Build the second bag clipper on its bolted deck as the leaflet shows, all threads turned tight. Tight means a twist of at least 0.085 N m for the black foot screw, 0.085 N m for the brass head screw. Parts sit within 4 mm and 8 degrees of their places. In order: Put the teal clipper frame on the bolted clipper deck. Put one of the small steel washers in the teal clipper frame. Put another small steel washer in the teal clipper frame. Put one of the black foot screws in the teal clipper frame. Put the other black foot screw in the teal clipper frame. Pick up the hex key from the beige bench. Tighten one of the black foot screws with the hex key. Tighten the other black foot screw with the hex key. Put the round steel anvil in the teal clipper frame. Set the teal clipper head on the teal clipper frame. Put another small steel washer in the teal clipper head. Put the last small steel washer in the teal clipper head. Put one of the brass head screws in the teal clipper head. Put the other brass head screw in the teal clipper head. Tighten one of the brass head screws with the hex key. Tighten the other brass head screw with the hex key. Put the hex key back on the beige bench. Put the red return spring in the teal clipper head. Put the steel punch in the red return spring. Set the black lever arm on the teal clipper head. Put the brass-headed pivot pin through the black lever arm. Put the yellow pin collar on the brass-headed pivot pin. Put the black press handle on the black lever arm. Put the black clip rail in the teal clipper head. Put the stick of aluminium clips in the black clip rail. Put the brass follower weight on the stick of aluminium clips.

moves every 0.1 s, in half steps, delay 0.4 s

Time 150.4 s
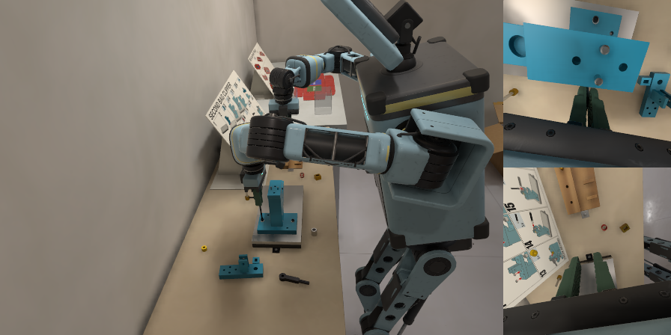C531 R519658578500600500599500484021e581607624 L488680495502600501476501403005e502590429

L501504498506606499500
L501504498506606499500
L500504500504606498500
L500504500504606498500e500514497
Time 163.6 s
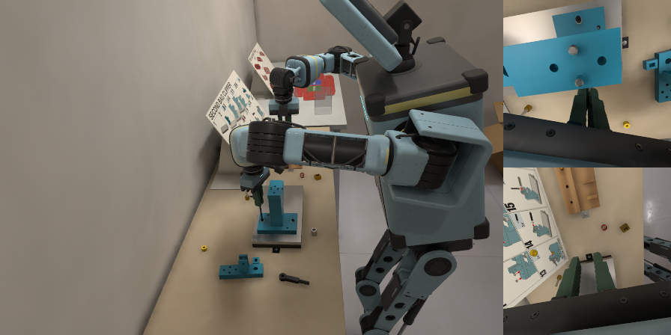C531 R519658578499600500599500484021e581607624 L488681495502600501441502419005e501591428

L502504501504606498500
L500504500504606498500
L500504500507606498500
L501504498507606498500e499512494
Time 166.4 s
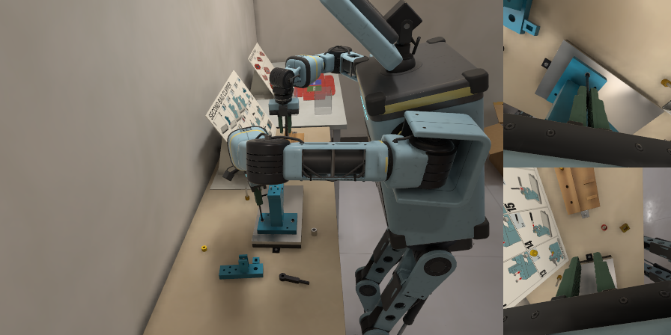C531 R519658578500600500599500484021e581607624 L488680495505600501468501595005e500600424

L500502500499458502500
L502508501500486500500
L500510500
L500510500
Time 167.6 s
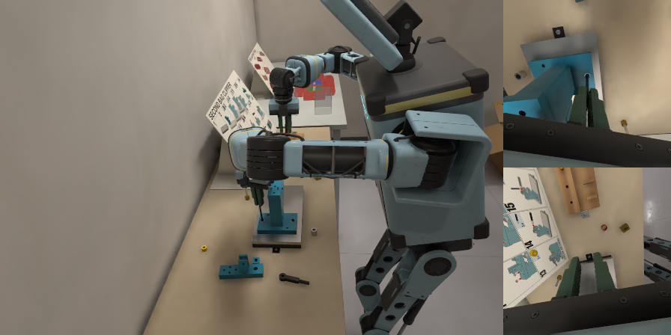C531 R519658578500600500599500484021e581607624 L488681495504600502418502557005e500598425

L500504500504588501500
L500504500504584501500
L498504499503554500500
hold
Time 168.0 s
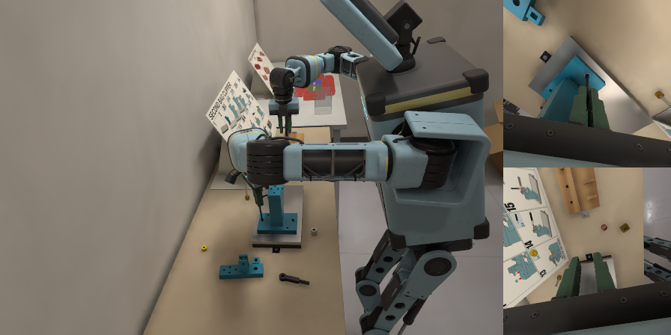C531 R519658578500600500599500484021e581607624 L488681495505600501468501595005e500600424

hold
hold
L497504500500488500500
L497500500500474500500
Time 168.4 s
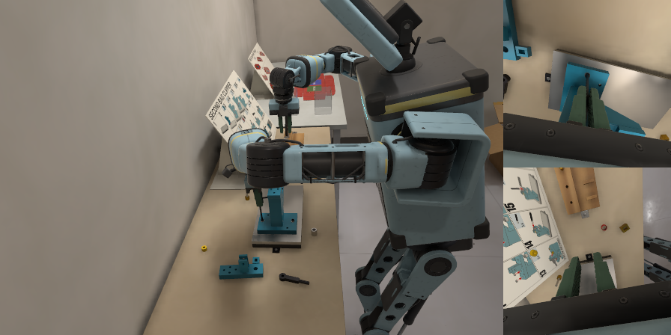C531 R520658578499600500599500484021e581607624 L488681495505600500514499599006e500602424

L497494500500480500500
L497486500500492500500
L497484500
hold
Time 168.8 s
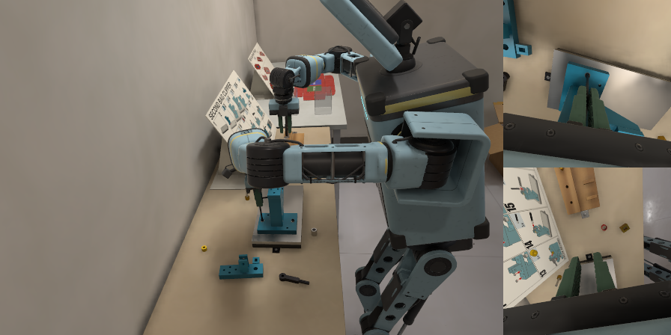C531 R520658578499600500599500484021e581607624 L488681495505600500507500600005e500602424

hold
hold
R504512478500500500517 L502476501
R506522452 L502474497500500500500
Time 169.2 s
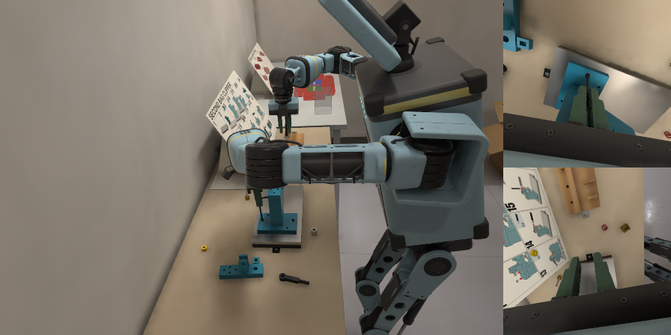C531 R519658578500600500599500484021e581607624 L488681495506600500501500600005e499602424

R508530423 L501460496e502470494
R511536406 L502454491500498500500
R515540398 L504454475498486499500
R514542395 L505462454497470500500
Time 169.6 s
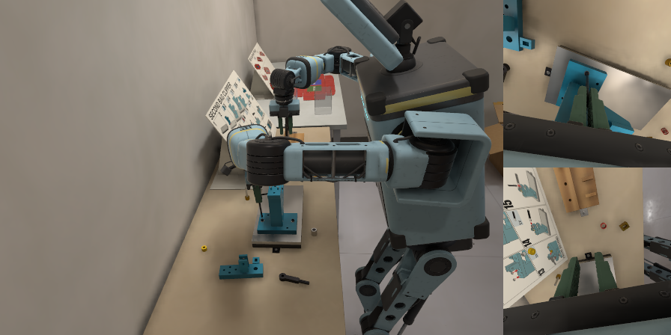C531 R520659577499600500599501483024e580607624 L488677495505600501501499600004e500600423

R513540394e420522457 L506472426498454503500
R513540394e419524448 L509484406498442503500
R514540395e419530438 L511488396499438502500
R514540395e422536431 L511490396497438500500
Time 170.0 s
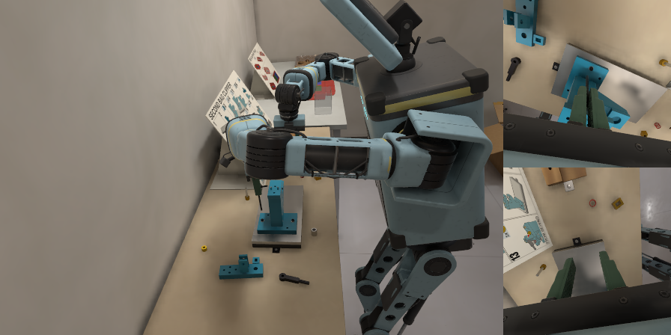C531 R523668555500600500599500483038e568611619 L488667492505600501494500600004e500593420

R513540397e425538423 L510490397497436500500
R513540397 L510488397498436503500
R515542398 L511490396498438503500
R513538397 L510488397499438502500
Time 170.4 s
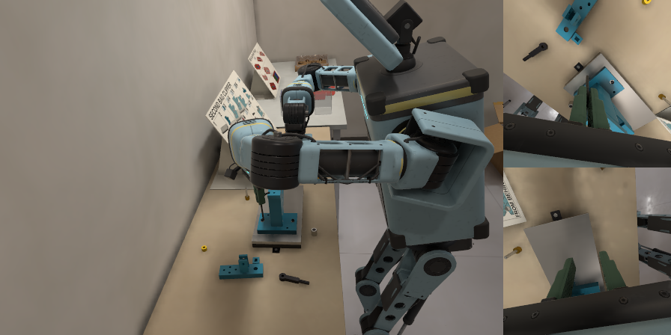C531 R525675536500600501599500483038e550617608 L490664474502600501458500591004e504587401

R514538395 L511490400499438502500e558498411
R515540398 L510490404499440502500e562500419
R512542408 L509492422499450502500
R508542426 L506492442499466502500
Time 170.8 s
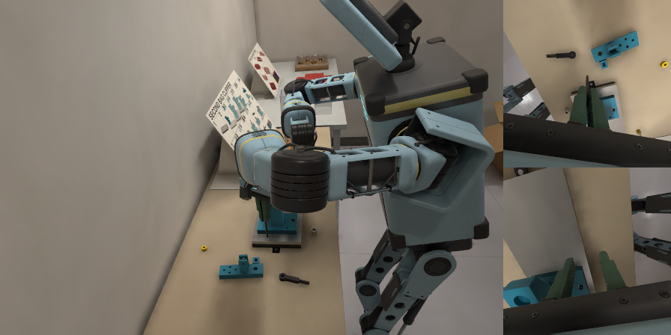C531 R528684513500600501599500484038e535626589 L492661452500600502421499562004e512585380

R507546458 L503498470498482499500
R502540484 L500498493
R498524499
hold
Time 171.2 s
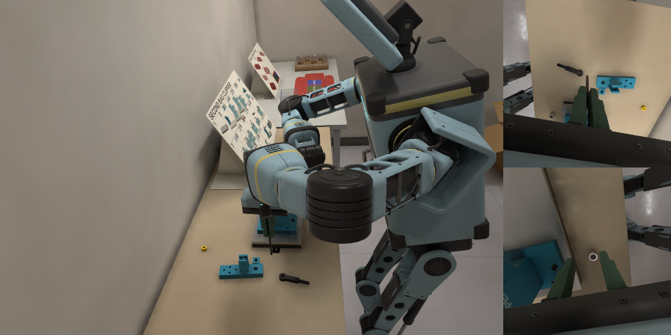C531 R531693492500600501599500484038e527634568 L495659432498600502403498523004e525585362

R500500500
hold
hold
hold
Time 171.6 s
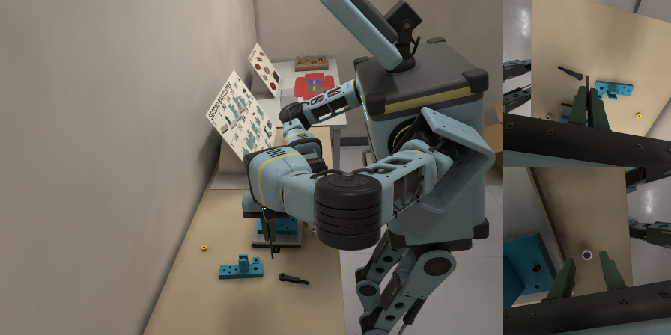C531 R531701486500600501599500484038e528639562 L495659428499600501401499515004e528586359

R500518500
R500534500497500500500
R502534501
R499524502
R499514502
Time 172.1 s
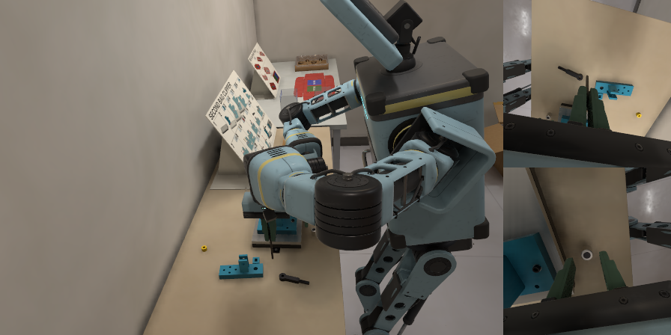C531 R532701486500600501599500484038e528639562 L495659428499600501401499515004e528586360

R500504500
R500500500
R500500500500500500462
R500500500
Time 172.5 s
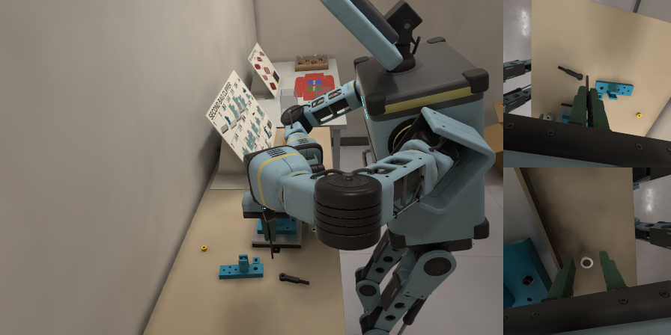C531 R531708486500600499599500484038e529642562 L495659428499600501401499515004e528586360

hold
hold
hold
hold
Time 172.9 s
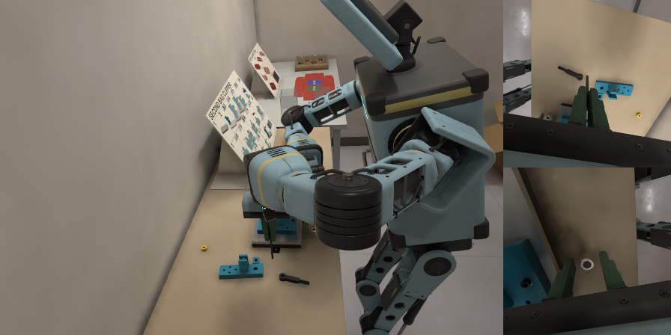C531 R531708486500600499599500484031e530642562 L495659428499600501401499515004e528586360

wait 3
R500498497
hold
R500500500
hold
R500498500
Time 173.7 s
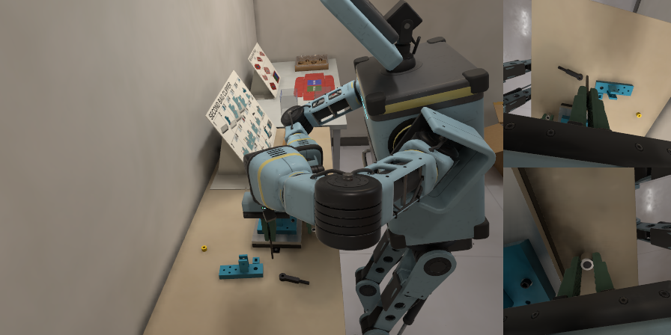C531 R531708486500600499599500484018e530642562 L495659428499600501401499515004e528586360

R500484500
R500468500
R499454504
R500446510
R498438529
